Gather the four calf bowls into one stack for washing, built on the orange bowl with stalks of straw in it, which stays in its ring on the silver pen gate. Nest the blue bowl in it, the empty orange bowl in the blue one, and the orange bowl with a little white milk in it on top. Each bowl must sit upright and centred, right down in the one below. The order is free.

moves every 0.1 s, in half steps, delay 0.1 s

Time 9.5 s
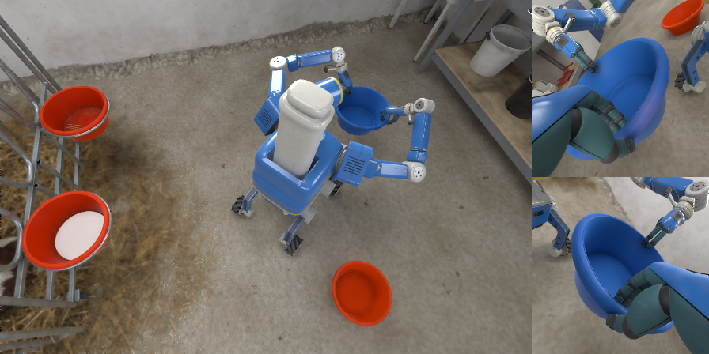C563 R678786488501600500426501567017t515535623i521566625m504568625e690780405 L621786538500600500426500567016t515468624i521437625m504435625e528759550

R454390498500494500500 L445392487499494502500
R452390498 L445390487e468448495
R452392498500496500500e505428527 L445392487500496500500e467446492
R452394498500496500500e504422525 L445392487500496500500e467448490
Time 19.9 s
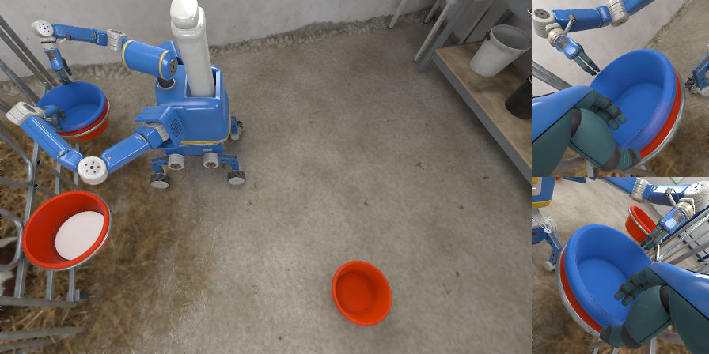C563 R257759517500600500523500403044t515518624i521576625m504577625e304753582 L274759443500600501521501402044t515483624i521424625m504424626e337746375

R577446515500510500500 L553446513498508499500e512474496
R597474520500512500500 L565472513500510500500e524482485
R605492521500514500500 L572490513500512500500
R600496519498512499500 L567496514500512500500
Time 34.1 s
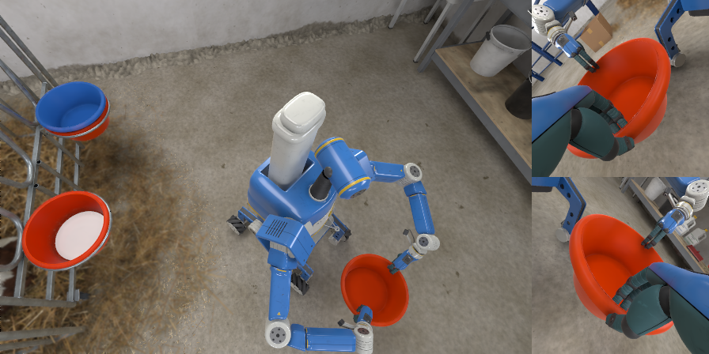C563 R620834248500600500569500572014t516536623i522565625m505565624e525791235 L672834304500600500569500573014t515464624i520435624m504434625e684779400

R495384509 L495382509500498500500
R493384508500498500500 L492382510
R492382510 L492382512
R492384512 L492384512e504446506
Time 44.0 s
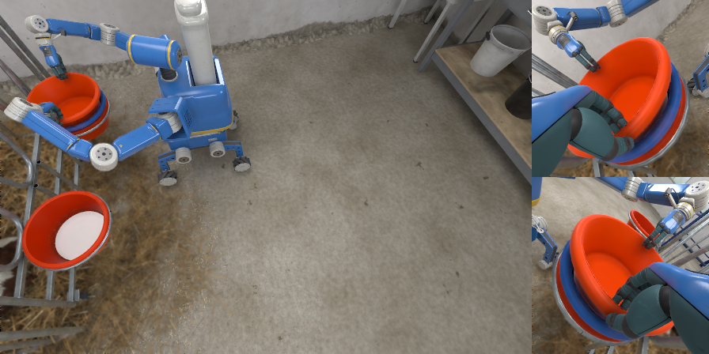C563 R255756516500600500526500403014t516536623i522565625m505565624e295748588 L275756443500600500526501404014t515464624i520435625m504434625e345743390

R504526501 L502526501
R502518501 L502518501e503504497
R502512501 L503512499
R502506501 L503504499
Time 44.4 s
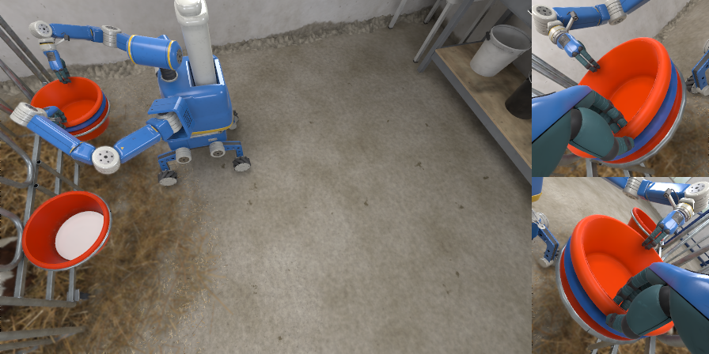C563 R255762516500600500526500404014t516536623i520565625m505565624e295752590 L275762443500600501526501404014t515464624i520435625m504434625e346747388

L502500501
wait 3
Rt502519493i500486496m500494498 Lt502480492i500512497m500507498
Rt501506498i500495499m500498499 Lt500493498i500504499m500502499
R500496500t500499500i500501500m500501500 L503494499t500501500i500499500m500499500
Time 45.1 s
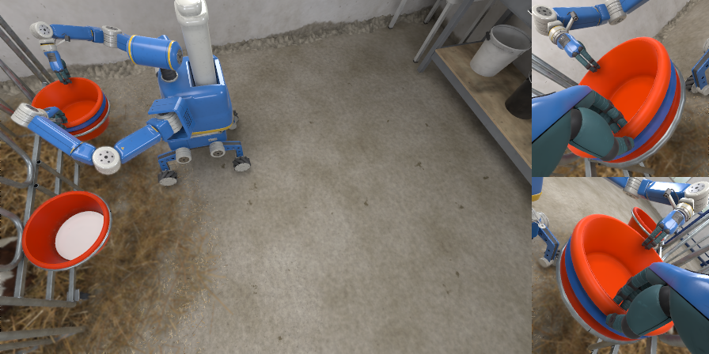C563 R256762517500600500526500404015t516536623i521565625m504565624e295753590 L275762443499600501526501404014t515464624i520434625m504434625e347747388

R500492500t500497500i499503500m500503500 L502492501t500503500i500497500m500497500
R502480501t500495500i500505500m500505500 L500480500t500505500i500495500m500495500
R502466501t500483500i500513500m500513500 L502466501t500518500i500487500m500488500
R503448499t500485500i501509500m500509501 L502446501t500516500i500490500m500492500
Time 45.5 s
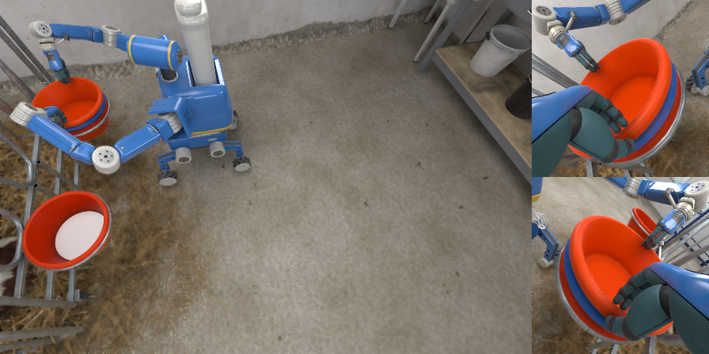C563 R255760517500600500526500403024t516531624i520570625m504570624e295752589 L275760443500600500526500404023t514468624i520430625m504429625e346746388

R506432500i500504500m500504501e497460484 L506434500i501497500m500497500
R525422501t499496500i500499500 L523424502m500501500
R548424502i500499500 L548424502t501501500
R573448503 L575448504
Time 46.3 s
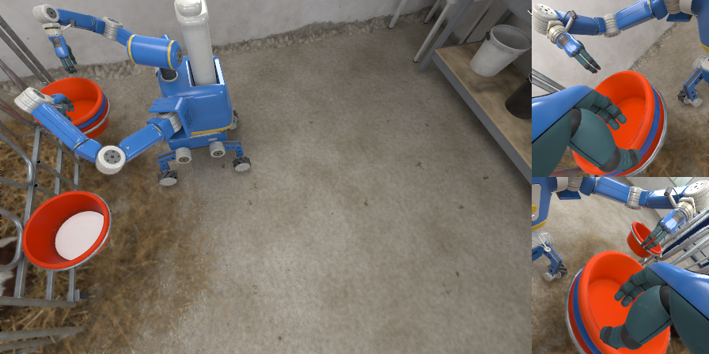C563 R276743517499600500526501403044t515517624i521576625m504576625e298744594 L296742444499600500526500404043t515483624i521424625m504424625e355738384

R567494503 L565496502
R538498501 L538496501
hold
L502498501
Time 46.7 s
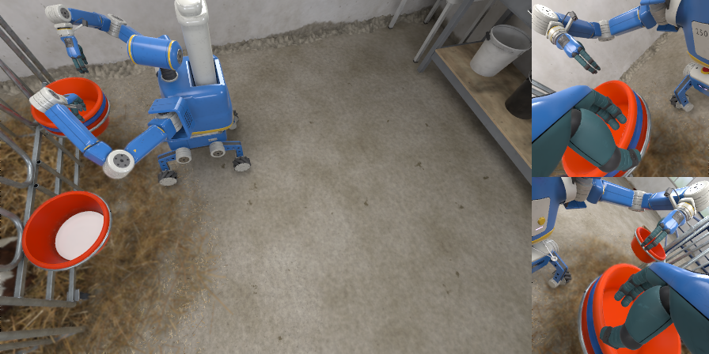C563 R287742518499600500526500403044t515517624i521576625m504576625e302744599 L307742444500600500526500403043t515483624i521424625m504424625e364738379

L500498500498500499500
L502498501
hold
B500502500
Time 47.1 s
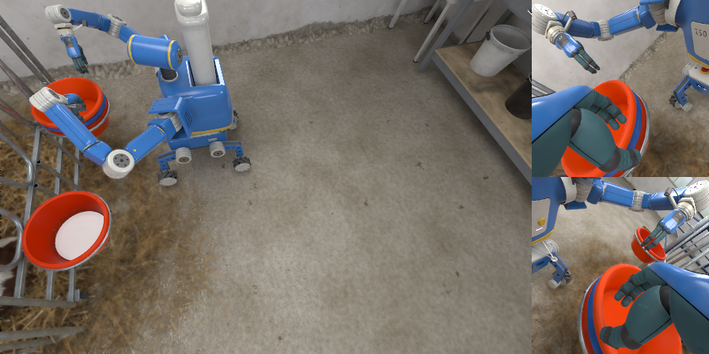C563 R287742518500600500526500403044t515517624i521576625m504576625e302744599 L307742444500600500526500403043t515483624i521424625m504424625e364738379

B500507500
B500515500
B500523500
B501531500
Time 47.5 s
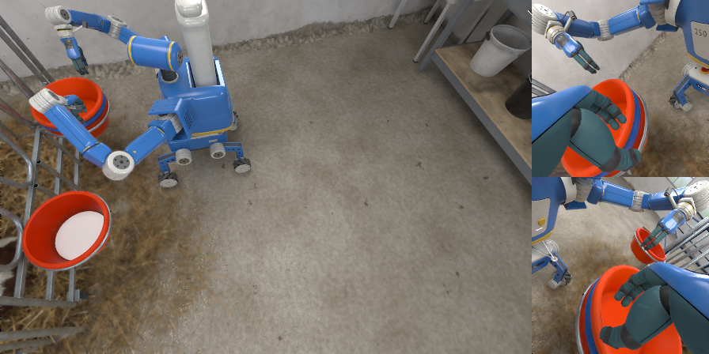C563 R288742514500600500526500403044t515517624i521576625m504576625e302744597 L308742441500600499526499403043t515483624i521424625m504424625e365738377

B501539500
B501546501
R503496497 B501552501
B501558501
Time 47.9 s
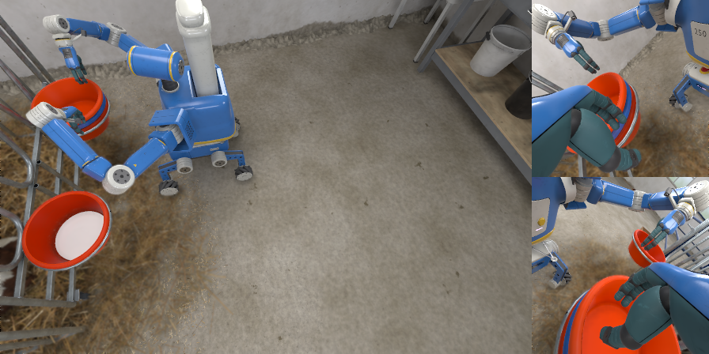C563 R292742498500600500526500404044t515517624i521576625m504576625e306744581 L312742424500600500526500403043t515483624i521424625m504424625e369738362

B501563501
B500567501
B501570501
B501572501
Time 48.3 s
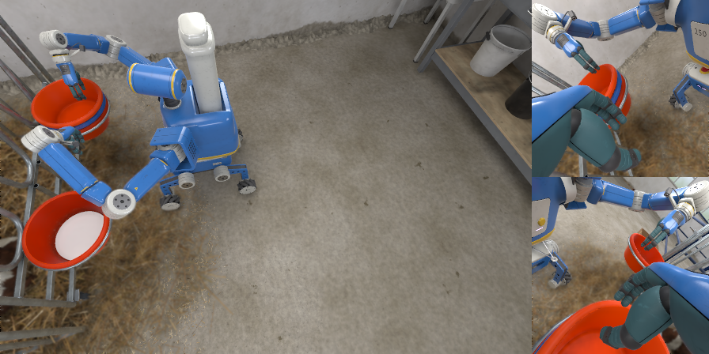C563 R298742472500600500527500404044t515517624i521576625m504576625e312744556 L318742398500600500526500403043t515483624i521424625m504424625e376738337

B501574501
B501574501
B501575501
B501573501
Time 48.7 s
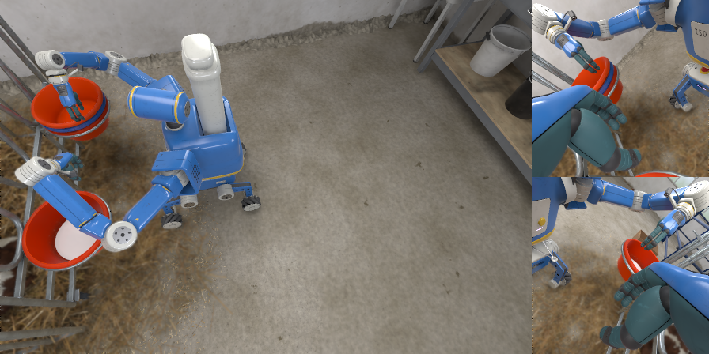C563 R306742441500600500527500404044t515517624i521576625m504576625e319744527 L326742368500600500526500404043t515483624i521424625m504424625e383738307

B501572501
B501567501
B501564501
B501559501
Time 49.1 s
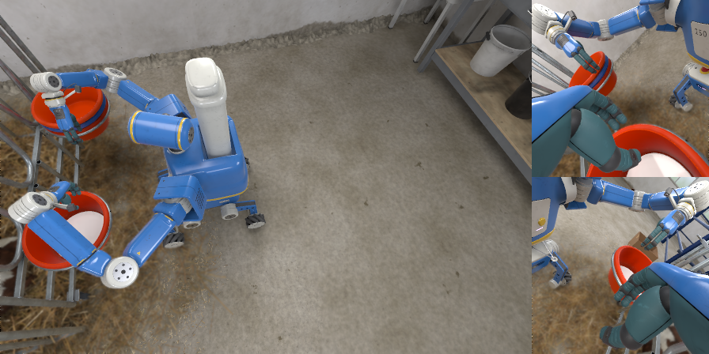C563 R313742412500600500527500404044t515517624i521576625m504576625e326744498 L333742339500600500527500404043t515483624i521424625m504424625e391738278

B501554501
B501549500
B500541500
B500534501
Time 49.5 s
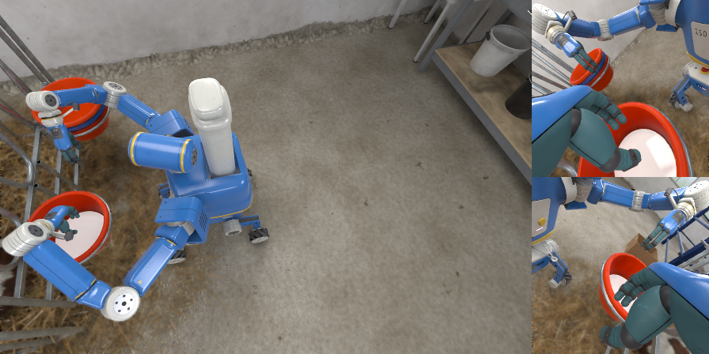C563 R318742391500600500527501404044t515517624i521576625m504576625e331744475 L339742317500600500527500404043t515483624i521424625m504424625e397738256

B500526501
B501519500
B500511500
hold
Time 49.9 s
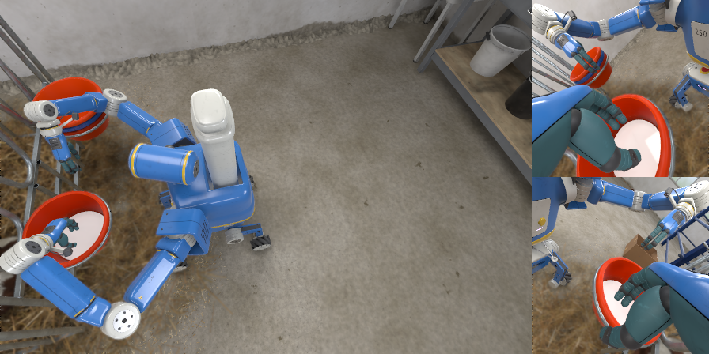C563 R321742381500600500527501404044t515517624i521576625m504576625e335744464 L341742307500600500527500404043t515483624i521424625m504424625e400738244

L501496504
hold
hold
hold
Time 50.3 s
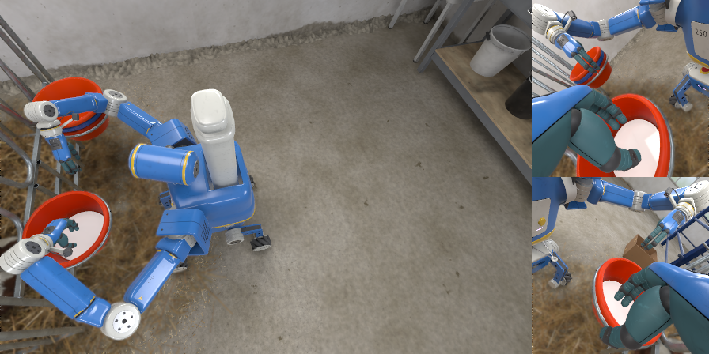C563 R321742381500600500527500404044t515517624i521576625m504576625e335744463 L342742308500600500527500404043t515483624i521424625m504424625e400738243

hold
hold
R481510482t500504500i500496500m500495500 L481510482t500496500i500504500m500504500
R460524462i500495500 L460524462m500505500
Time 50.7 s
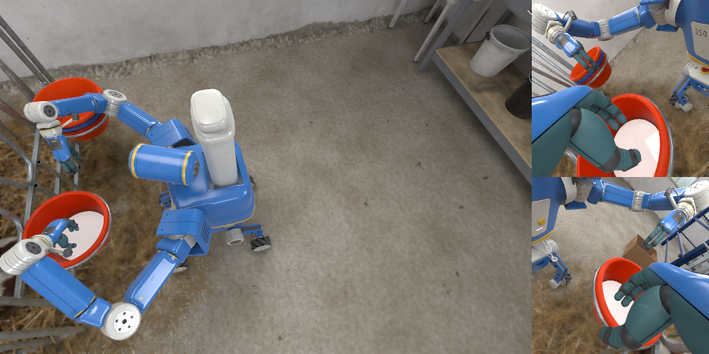C563 R321742381500600500527500404044t515517624i521576625m504576625e335744463 L341742307500600500527500404043t515482624i521424625m504424625e400738243

R438538442t500504500 L440538442t500496500i500504500
R430544434t500501500i500499500m500499500 L430544434t500498500i500501500m500501500
R430556434t501508499i500495499m500497499 L430556434t500491498i500505499m500502499
R436566441t500502500i500498500m500499500 L436566441t500498500i500501500m500501500
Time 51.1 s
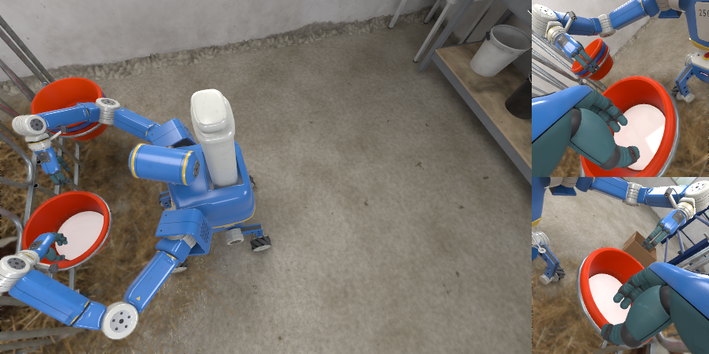C563 R309750369500600500528500404035t515521624i521571625m504571625e329747453 L329750296500600500527500404034t515478624i521429625m504429625e397742244

R454576458t501508499i500495499m500497499 L454576456t500493499i500505499m500503499e494532498
R472578473t500498501i500502501m500501501 L472578473t500501501i500499501m500500501e499530496
R487570489 L487568489t500503501i500498501m500499501e509528493
R495558496 L497556497
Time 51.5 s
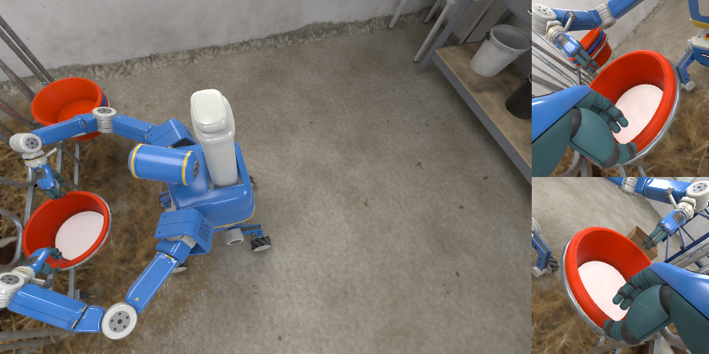C563 R300766361500600500528500404029t516526624i521569625m504570625e326754446 L321766288500600500527500404028t515473624i521431625m504430625e395748244

R500542500e504518512 L500542500
R502532501 L502532501
R502516501 L501516503
hold
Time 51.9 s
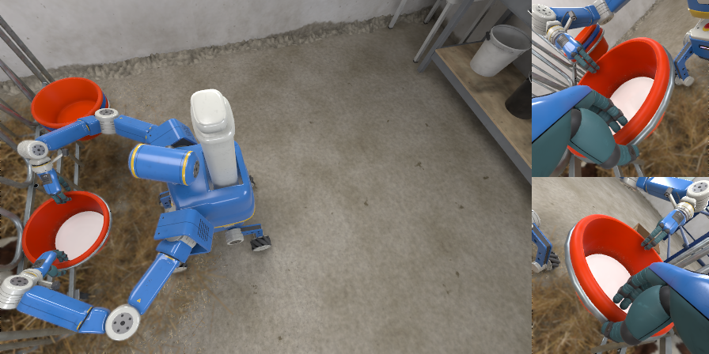C563 R300774361500600500528500404032t515523624i521570626m504571626e326758448 L320774287500600500527500404032t515477624i521429626m504429626e397752242

hold
hold
R502498501
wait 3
Rt500505500i500494500m500494500 Lt500495500i500506500m500506500
hold
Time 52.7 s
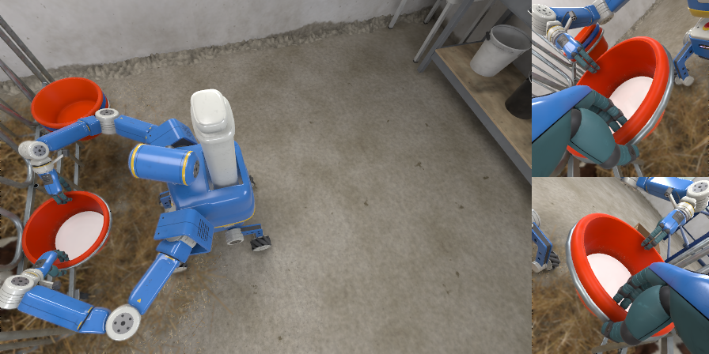C563 R300775361500600500527500404032t515523624i521570626m504571626e327759448 L320775288500600500527500404032t515477624i521429626m504429626e397753242

Rt500505500i500493500m500494500 Lt500495500i500506500m500506500
Rt500505500i500494500m500494500 Lt500496500i500500499m500500499
Rt500505500i500499500m500499500 Lt500496500
Rt500505498i500495498m500497498 Lt500496500i500499500
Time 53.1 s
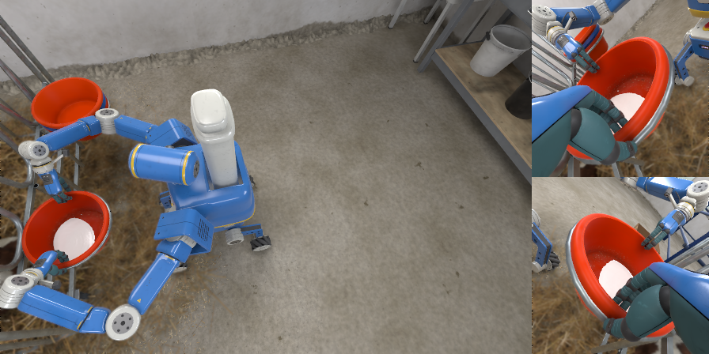C563 R300775361500600500528500404021t515528625i521563626m504565626e327759448 L320774288500600500527500404023t515471624i521433625m504432626e397753242

Rt501516495i500488496m500494497 Lt500496500
Rt502526490i499482493m500489495 Lt500496500i500499500
Rt503527489i499481492 Lt500496500
Rt503528489i499481493m500489496 Lt500491497i500508498m500504499
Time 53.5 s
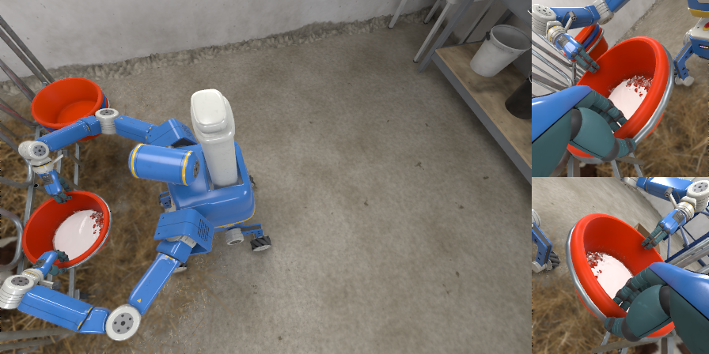C563 R300775361500600500528500404017t515531624i521561625m504564625e327759448 L320775288500600500527500404021t516467625i521432626m504431625e397753242

Rt503525491i500483494m500490496 Lt502481492i499516496m500508497
Rt502520493i500486495m500491497 Lt503473488i499521494m500511496
R499498502500502500500t502519493m500492497 Li499519494
Ri499487495 Lt503477490i499517494
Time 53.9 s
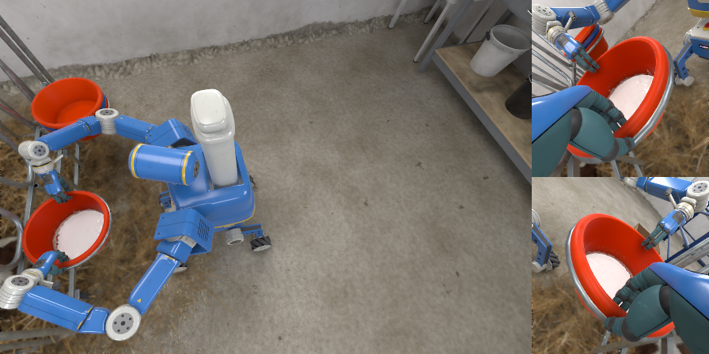C563 R300775361500600500528500404017t515531624i521561625m504564625e327759448 L320775288500600500527500404016t515465624i521434625m504432625e397753242

R499498502500500500500 L504496501500498500500t502482493i499513496m500507498
R496496501500496500500t503522492i499485494m500491496 L508494503500496500500
R492494499500492500500t503525491i499483494m501490496 L509494503500494500500
R488494498500492500500t503528489i499481493m501489496 L511492504500492500500t504479491i500514495m501508497
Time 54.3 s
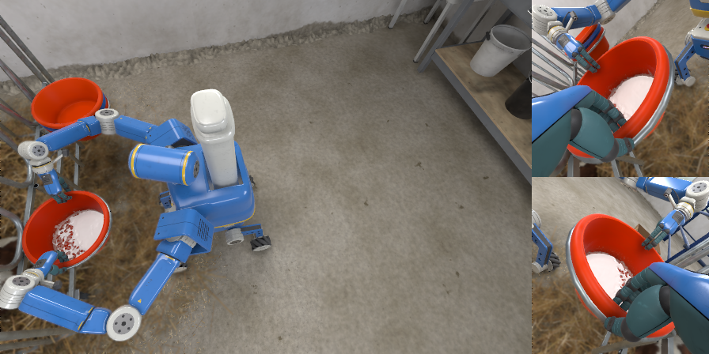C563 R300775361501600500529500404017t516531624i521561625m504563625e326759448 L321775288500600500529500404017t514465624i520434625m504432625e398753242

R486492497499494502500 L515490505500492500500t505476490i500516495m501509497
R486490497499494502500t500528489 L517488506500492500500t506473489i500518494m501510497
R484488496499494504500 L518488509498494499500
R482486496499494502500 L516488508498494499500t508473489
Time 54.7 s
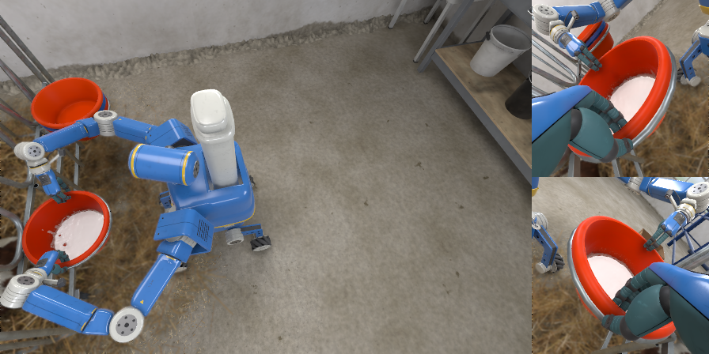C563 R299774360501600500534500406015t520531624i521560625m505563625e326759445 L322774288499600500535500406015t512465624i520435625m504433625e400752241

R484486496499496502500 L516488508501496498500
hold
hold
R492490499499502504500
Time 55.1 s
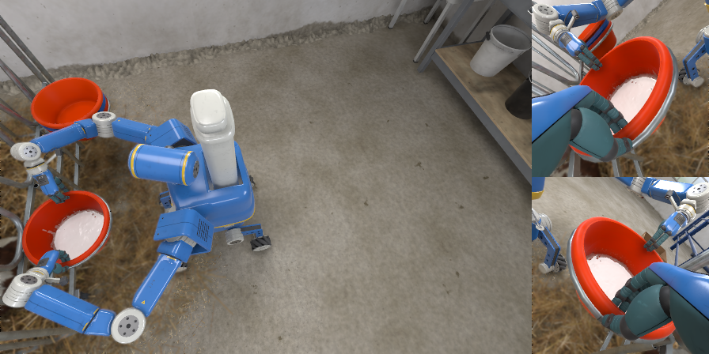C563 R297774360502600500538500407015t520532624i521561625m505562625e325758443 L323773289500600500538501407014t512464624i520435625m504434625e402752240

hold
Lt510474488
hold
hold
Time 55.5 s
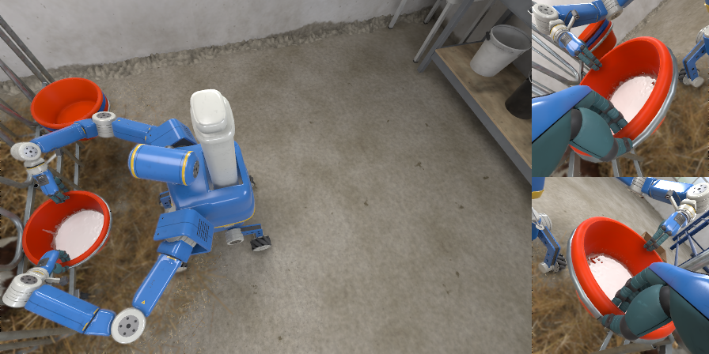C563 R297774360501600500538500407015t520532624i521561625m505562625e325758443 L323773289500600500538501407014t512464624i520435625m504434625e402752240

hold
hold
hold
hold
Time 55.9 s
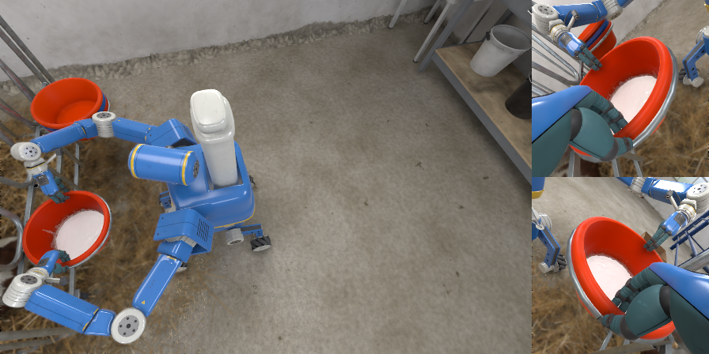C563 R297774360501600500538500407015t520532624i521561625m505562625e325758443 L323773289500600500537501407014t513464623i520435625m505434625e402752240

R486492497499498502500 L512492507498498499500
R482492496499496502500 L514492507498494499500
R479492493499494504500 L518492509500494500500
R481494493499494504500 L516492508500494500500t510475488i500519493m499509496
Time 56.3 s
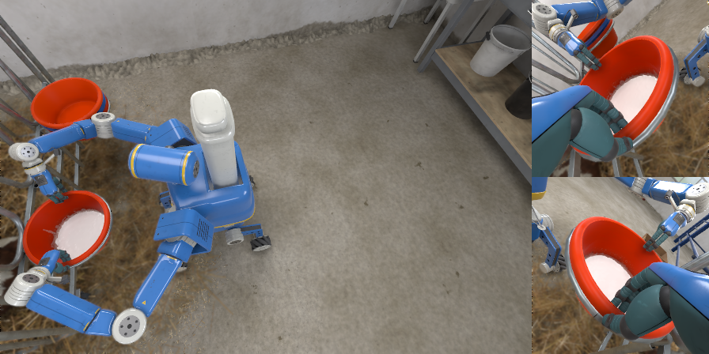C563 R296773360501600500540500408014t520532624i521561625m505562625e325758442 L324773289500600500540500408014t513463623i520435625m505433625e403751240

R479494493499492502500 L517492511501492498500
R479496493499494502500 L517494511501492498500
hold
R488498498 Lt505476489i501518494m501508497
